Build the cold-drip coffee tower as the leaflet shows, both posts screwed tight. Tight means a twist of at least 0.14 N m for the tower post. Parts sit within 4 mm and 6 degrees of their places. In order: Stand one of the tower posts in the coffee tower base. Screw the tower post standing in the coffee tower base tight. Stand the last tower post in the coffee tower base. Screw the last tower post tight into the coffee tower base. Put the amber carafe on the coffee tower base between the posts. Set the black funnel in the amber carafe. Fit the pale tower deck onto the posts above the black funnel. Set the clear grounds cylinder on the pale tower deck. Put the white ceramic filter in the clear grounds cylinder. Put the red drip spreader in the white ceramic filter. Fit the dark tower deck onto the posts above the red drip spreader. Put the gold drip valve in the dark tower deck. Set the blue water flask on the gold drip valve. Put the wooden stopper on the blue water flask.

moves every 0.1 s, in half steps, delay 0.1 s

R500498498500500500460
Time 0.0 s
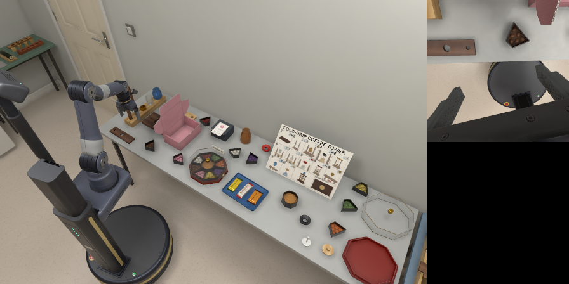C547 R358801584500600500593500463110e341697515

R488494508500500500460
R471488521500500500460
R454484536500500500460
R439476549500500500460
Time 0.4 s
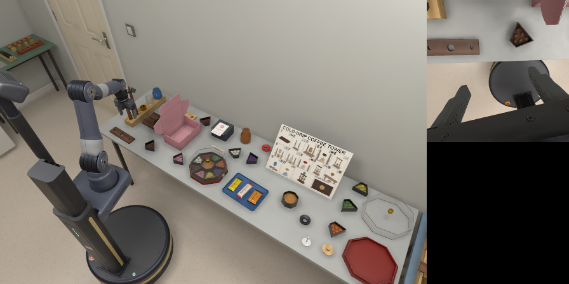C547 R354799588500600500593500463084e340697516

R430474556500500500464
R428472557
R428472557
R427472559
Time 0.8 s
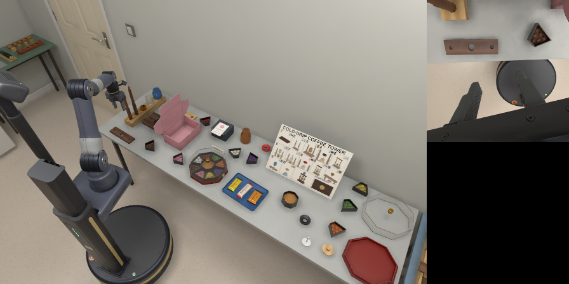C547 R338794600501600499593499463048e336699522

R427472559
R428472557502498502500
R428472557
R432474556
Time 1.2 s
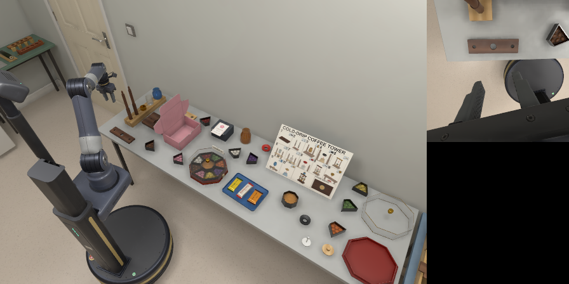C547 R322788613500600500593500464044e330704531

R437476551
R447478543
R462482529
R472488519
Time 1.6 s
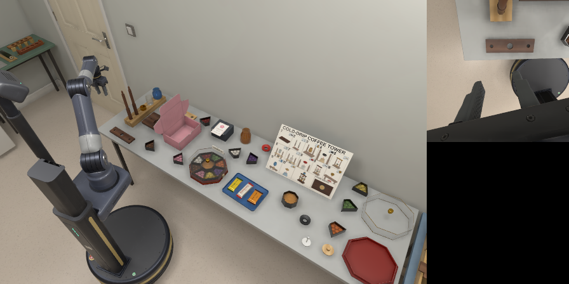C547 R309783624500600500593500464044e324711540

R486494511
R495496503
hold
hold
hold
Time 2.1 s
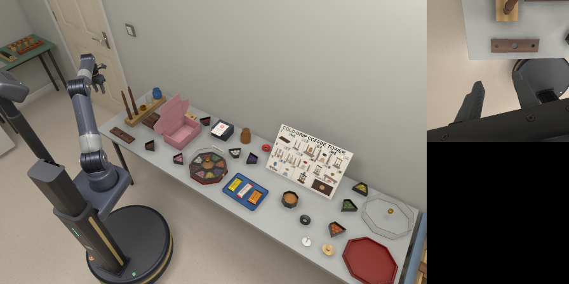C547 R306782626500600500593500464044e322714543

hold
hold
R503496496
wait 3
B504503495
B514510481
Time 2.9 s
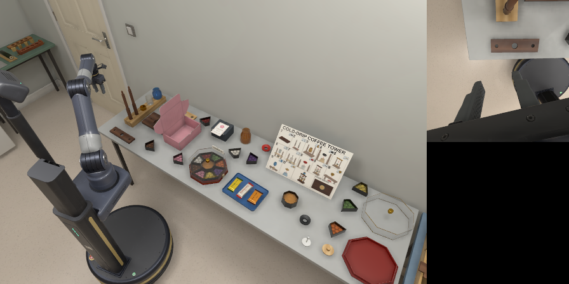C547 R306782626500600500593500464044e323714543

B528518464
B539525449
B544528444
B543528444
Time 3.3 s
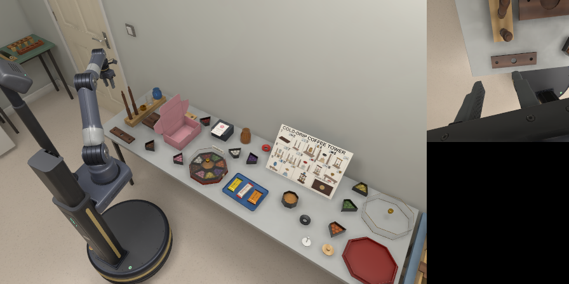C547 R322782643500600500588500453044e327714555

B538525450
B527518464
B514509481
hold
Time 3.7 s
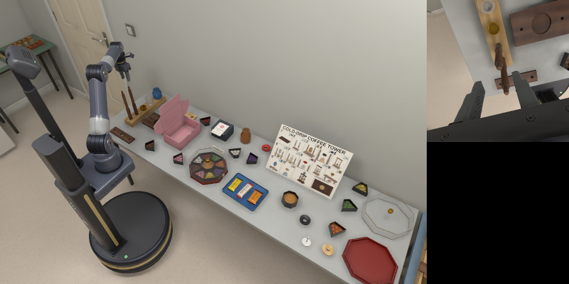C547 R342782660500600500582500442044e336714574

hold
hold
hold
hold
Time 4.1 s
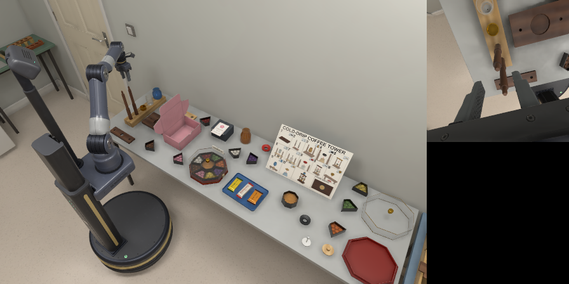C547 R342782659500600500581500442044e337713574

hold
R500510498
R498522498
R498524498
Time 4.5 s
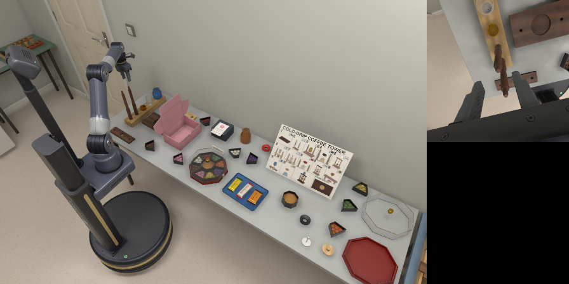C547 R342784659500600500581500442044e337714575

R499516496
R501508496
hold
hold
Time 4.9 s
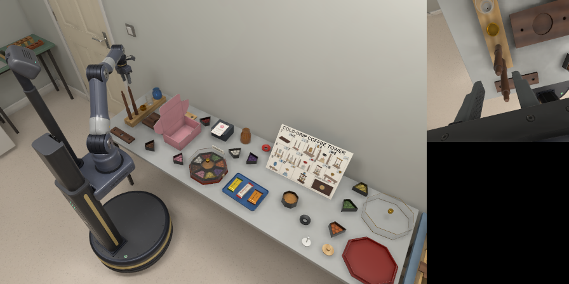C547 R341787659500600500581500442044e337714575

R499518496
R499540494500500498500
R499554494
R501560496
R501564496
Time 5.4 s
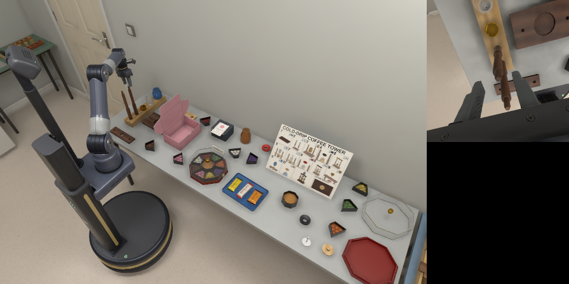C547 R341795659501600500581499442044e336715576

R501564496
R500556498
R500548498
R501536496
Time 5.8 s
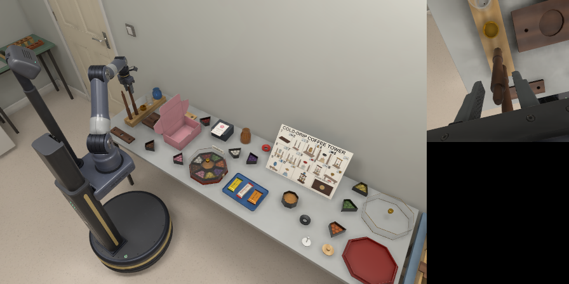C547 R341808659501600500581499442044e336718580

R500524498
R500512498
hold
hold
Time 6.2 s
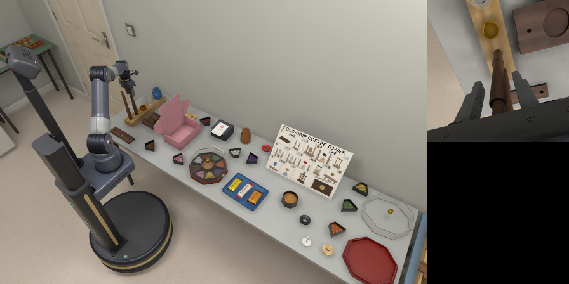C547 R341814659501600500581500442044e336720581

R501498496500500500460
R501498496500500500460
R502498498500500500461
hold
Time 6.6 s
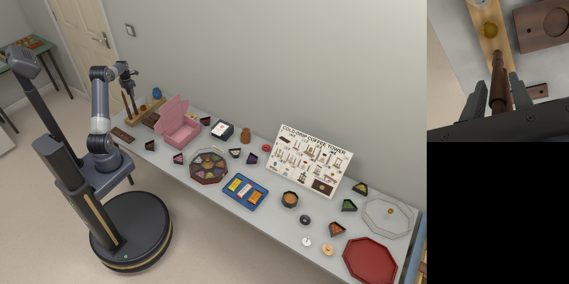C547 R341814658501600500581499442030e337720581

R500498498
hold
R501494496
R501470496
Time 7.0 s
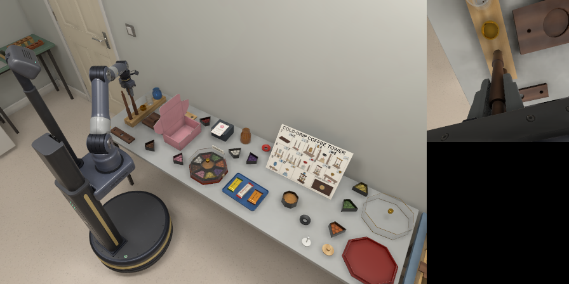C547 R341814659501600500581499442019e337720581

R500440498
R500414498
R503398496
R507396493
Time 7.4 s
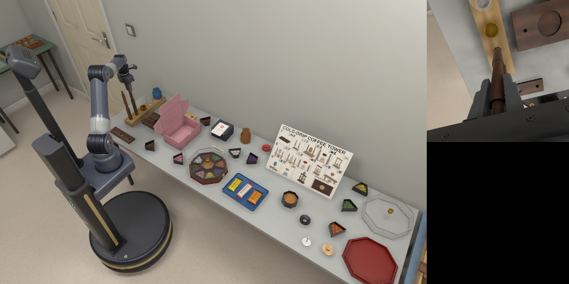C547 R341801659501600500581499442019e336717578

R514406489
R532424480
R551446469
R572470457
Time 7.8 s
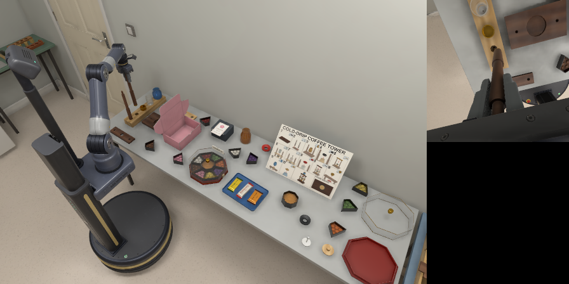C547 R346782656501600500582500442019e338712573

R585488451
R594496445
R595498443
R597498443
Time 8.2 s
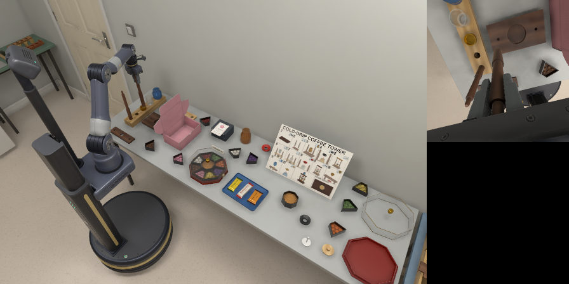C547 R365780645500600500581500442019e344707565

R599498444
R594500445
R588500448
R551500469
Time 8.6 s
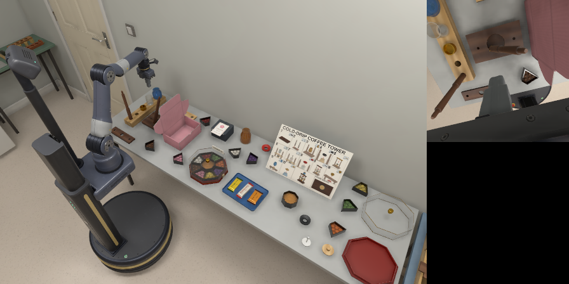C547 R386780634500600500582500442000e351704558

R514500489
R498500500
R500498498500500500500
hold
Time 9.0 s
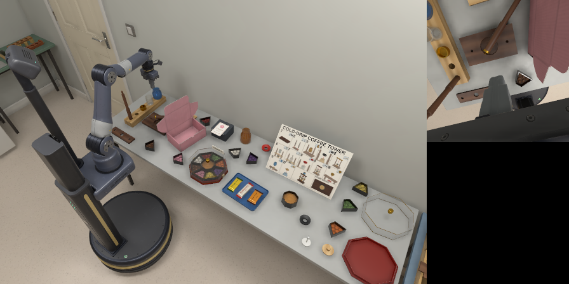C547 R390780631500600500582500442000e353704557

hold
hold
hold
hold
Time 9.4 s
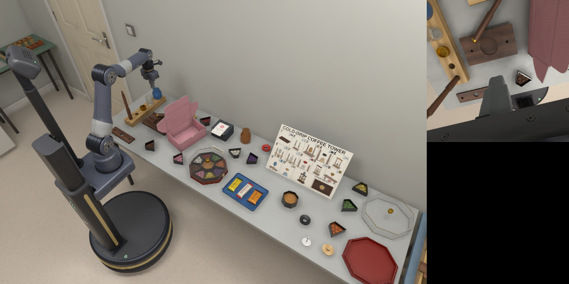C547 R390780631500600500582500442000e354704557

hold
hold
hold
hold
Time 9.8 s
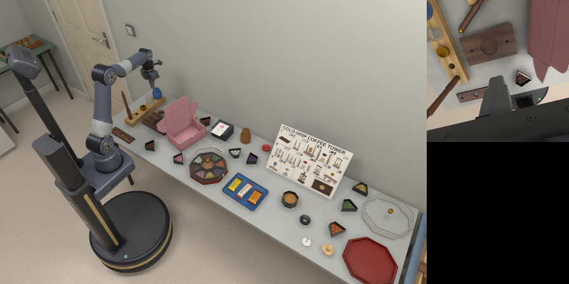C547 R390780631500600500582500442000e354704557

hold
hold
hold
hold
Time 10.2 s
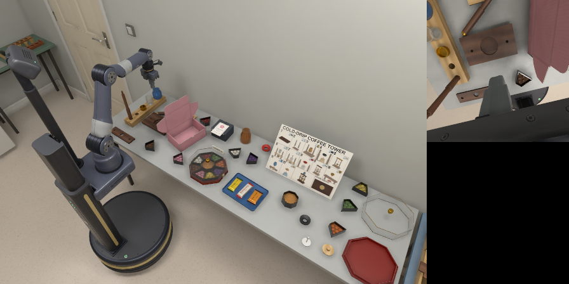C547 R390780631500600500582500442000e354704557

B503502500
B511510500
B522522500
B530530500
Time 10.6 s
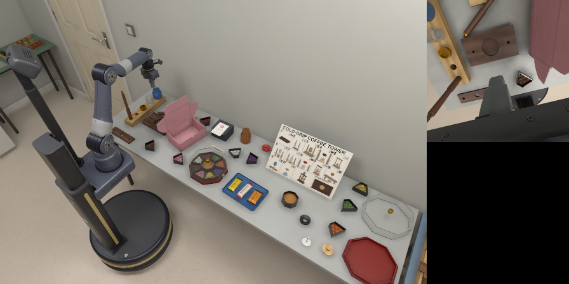C547 R390780634500600500581500442000e353704559

B532531499
B527525499
B516514500
hold
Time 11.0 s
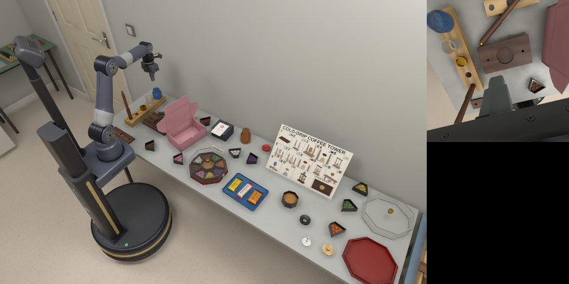C547 R387780653500600500581500442000e351704576

hold
hold
hold
hold
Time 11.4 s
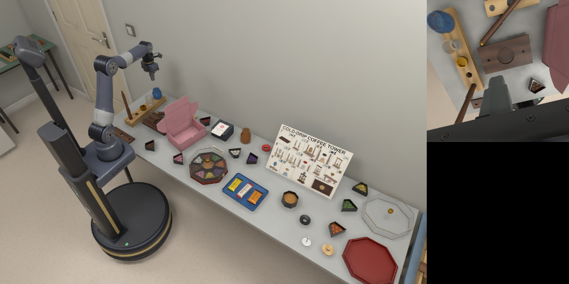C547 R387780652500600500581500442000e351704578

hold
hold
R502524500495510503538
R503550505488522508500
R504576509485532513500
